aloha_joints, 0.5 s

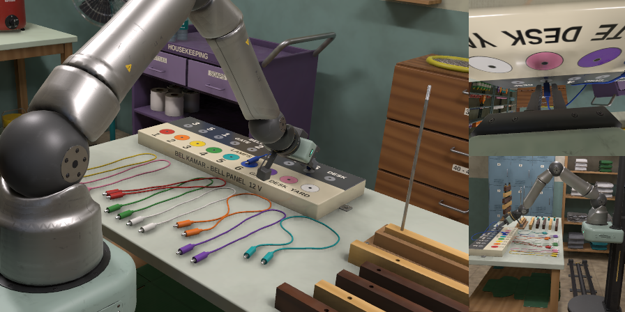R joints -14 52 -13 99 -7 -23 17, 747 44 64, 80 2 -60, -3 100 -1, 19. Torso joints 510. Camera -323 -643 573, 70 60 -37, 67 -74 6
[-0.243, 0.900, -0.226, 1.735, -0.128, -0.407, 0.293, 0.17, 0.510]

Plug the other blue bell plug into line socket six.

[-0.241, 0.896, -0.224, 1.729, -0.131, -0.397, 0.294, 0.17, 0.510]
